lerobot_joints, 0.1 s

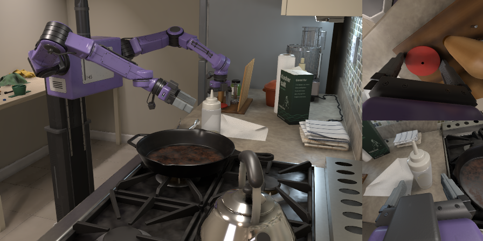R joints 121 27 47 103 20 34 -85, 655 -47 1059, 80 37 -47, 41 -91 -1, 92. L joints 118 56 42 83 -47 -82 10, 548 408 942, 0 0 -100, 51 86 0, 94. Torso joints 779. Base. Camera 1352 -1196 1428, -52 80 -31, 84 54 0
{"right_j1.pos": 121.4, "right_j2.pos": 27.2, "right_j3.pos": 46.5, "right_j4.pos": 102.8, "right_j5.pos": 20.0, "right_j6.pos": 33.7, "right_j7.pos": -84.9, "right_grip.pos": 98, "left_j1.pos": 118.2, "left_j2.pos": 55.9, "left_j3.pos": 42.4, "left_j4.pos": 83.1, "left_j5.pos": -47.0, "left_j6.pos": -82.4, "left_j7.pos": 10.3, "left_grip.pos": 100, "t1.pos": 779.2, "forward.pos": 0.0, "left.pos": 0.0, "turn_left.pos": 0.0}

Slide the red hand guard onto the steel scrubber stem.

{"right_j1.pos": 121.4, "right_j2.pos": 27.1, "right_j3.pos": 46.5, "right_j4.pos": 102.7, "right_j5.pos": 20.1, "right_j6.pos": 33.7, "right_j7.pos": -84.9, "right_grip.pos": 98, "left_j1.pos": 118.1, "left_j2.pos": 56.2, "left_j3.pos": 42.6, "left_j4.pos": 83.2, "left_j5.pos": -47.0, "left_j6.pos": -82.1, "left_j7.pos": 9.9, "left_grip.pos": 57, "t1.pos": 779.2, "forward.pos": 0.0, "left.pos": 0.0, "turn_left.pos": 0.0}
